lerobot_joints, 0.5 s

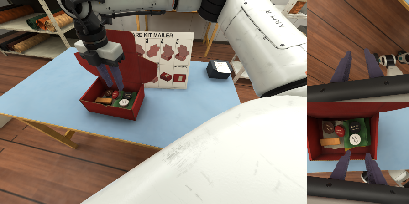R joints 110 20 -102 86 -74 89 -63, 493 -83 187, 4 -6 -100, -80 -59 0, 40. L joints 109 72 -100 97 97 -97 27, 439 420 167, 0 0 -100, 3 -100 0, 35. Torso joints 329. Base. Head -32 52. Camera 134 -40 492, 53 -33 -78, -52 -85 0
{"right_j1.pos": 110.4, "right_j2.pos": 19.8, "right_j3.pos": -101.7, "right_j4.pos": 85.7, "right_j5.pos": -74.1, "right_j6.pos": 89.1, "right_j7.pos": -63.0, "right_grip.pos": 31, "left_j1.pos": 108.7, "left_j2.pos": 71.8, "left_j3.pos": -100.0, "left_j4.pos": 97.2, "left_j5.pos": 96.7, "left_j6.pos": -96.8, "left_j7.pos": 27.1, "left_grip.pos": 28, "t1.pos": 329.0, "forward.pos": 0.0, "left.pos": 0.0, "turn_left.pos": 0.0, "pan.pos": -31.6, "tilt.pos": 51.5}

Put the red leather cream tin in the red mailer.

{"right_j1.pos": 108.6, "right_j2.pos": 14.8, "right_j3.pos": -104.3, "right_j4.pos": 78.9, "right_j5.pos": -75.8, "right_j6.pos": 89.3, "right_j7.pos": -57.1, "right_grip.pos": 36, "left_j1.pos": 108.7, "left_j2.pos": 71.8, "left_j3.pos": -100.0, "left_j4.pos": 97.2, "left_j5.pos": 96.7, "left_j6.pos": -96.8, "left_j7.pos": 27.1, "left_grip.pos": 28, "t1.pos": 329.0, "forward.pos": 0.0, "left.pos": 0.0, "turn_left.pos": 0.0, "pan.pos": -31.5, "tilt.pos": 51.5}
